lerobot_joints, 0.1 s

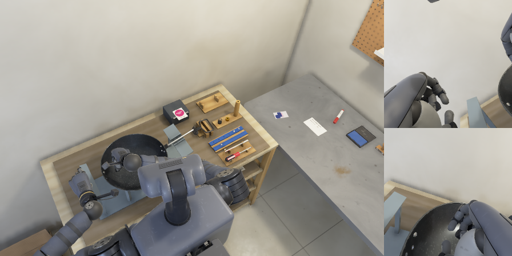R joints 42 9 -57 105 3 -89 76, 547 51 213, 18 27 -95, 97 -19 13, 9, tips 18 30 106, 18 64 107, 7 44 74, -10 41 66, -21 39 60. L joints 39 59 -68 133 -20 -68 85, 525 199 254, 64 -1 -77, -77 1 -64, 4, tips 18 -33 106, 18 -61 107, 7 -43 74, -10 -40 66, -21 -39 60. Torso joints 771. Base. Camera -292 187 1478, 52 -34 -78, -54 -84 2
{"right_j1.pos": 41.8, "right_j2.pos": 8.7, "right_j3.pos": -57.1, "right_j4.pos": 104.7, "right_j5.pos": 3.2, "right_j6.pos": -89.5, "right_j7.pos": 76.1, "right_grip.pos": 9, "right_thumb_x.pos": 17.6, "right_thumb_y.pos": 30.3, "right_thumb_z.pos": 106.0, "right_index_x.pos": 17.6, "right_index_y.pos": 64.1, "right_index_z.pos": 107.4, "right_middle_x.pos": 6.6, "right_middle_y.pos": 43.9, "right_middle_z.pos": 73.7, "right_ring_x.pos": -10.3, "right_ring_y.pos": 40.5, "right_ring_z.pos": 66.1, "right_little_x.pos": -21.4, "right_little_y.pos": 38.9, "right_little_z.pos": 59.6, "left_j1.pos": 38.7, "left_j2.pos": 59.1, "left_j3.pos": -67.8, "left_j4.pos": 132.7, "left_j5.pos": -19.7, "left_j6.pos": -68.4, "left_j7.pos": 85.3, "left_grip.pos": 4, "left_thumb_x.pos": 17.8, "left_thumb_y.pos": -33.4, "left_thumb_z.pos": 106.2, "left_index_x.pos": 18.0, "left_index_y.pos": -60.8, "left_index_z.pos": 107.4, "left_middle_x.pos": 6.6, "left_middle_y.pos": -43.2, "left_middle_z.pos": 73.9, "left_ring_x.pos": -9.6, "left_ring_y.pos": -40.3, "left_ring_z.pos": 65.5, "left_little_x.pos": -21.4, "left_little_y.pos": -39.0, "left_little_z.pos": 59.6, "t1.pos": 771.2, "forward.pos": 0.0, "left.pos": 0.0, "turn_left.pos": 0.0}

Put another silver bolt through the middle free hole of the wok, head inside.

{"right_j1.pos": 41.4, "right_j2.pos": 15.9, "right_j3.pos": -52.9, "right_j4.pos": 113.9, "right_j5.pos": 8.0, "right_j6.pos": -94.8, "right_j7.pos": 74.3, "right_grip.pos": 9, "right_thumb_x.pos": 17.6, "right_thumb_y.pos": 30.1, "right_thumb_z.pos": 106.0, "right_index_x.pos": 17.3, "right_index_y.pos": 64.1, "right_index_z.pos": 107.3, "right_middle_x.pos": 6.6, "right_middle_y.pos": 43.6, "right_middle_z.pos": 73.2, "right_ring_x.pos": -10.3, "right_ring_y.pos": 40.3, "right_ring_z.pos": 65.5, "right_little_x.pos": -21.2, "right_little_y.pos": 38.9, "right_little_z.pos": 59.5, "left_j1.pos": 38.7, "left_j2.pos": 59.1, "left_j3.pos": -67.8, "left_j4.pos": 132.7, "left_j5.pos": -19.7, "left_j6.pos": -68.4, "left_j7.pos": 85.3, "left_grip.pos": 4, "left_thumb_x.pos": 17.8, "left_thumb_y.pos": -33.3, "left_thumb_z.pos": 106.3, "left_index_x.pos": 17.7, "left_index_y.pos": -60.9, "left_index_z.pos": 107.5, "left_middle_x.pos": 6.6, "left_middle_y.pos": -43.2, "left_middle_z.pos": 73.2, "left_ring_x.pos": -9.6, "left_ring_y.pos": -40.5, "left_ring_z.pos": 64.8, "left_little_x.pos": -21.3, "left_little_y.pos": -39.0, "left_little_z.pos": 59.7, "t1.pos": 771.1, "forward.pos": 0.0, "left.pos": 0.0, "turn_left.pos": 0.0}
